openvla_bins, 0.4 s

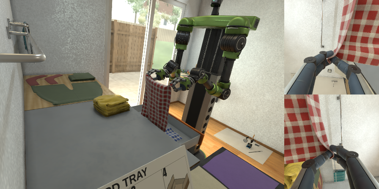R 50 -141 1060, -80 9 -60, 15 -93 -33, 0, tips 0 -4 145, 12 3 148, -12 2 147. L 186 -58 892, -80 9 -60, -15 93 33, 0, tips 0 2 145, 12 -3 147, -12 -5 147. Base. Camera 1382, 12 -93 -36

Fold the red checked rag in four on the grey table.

113 132 118 131 127 126 0 128 128 128 128 128 128 128 128 128 112 132 118 129 128 127 0 128 128 128 128 128 128 128 128 128 128 128 128
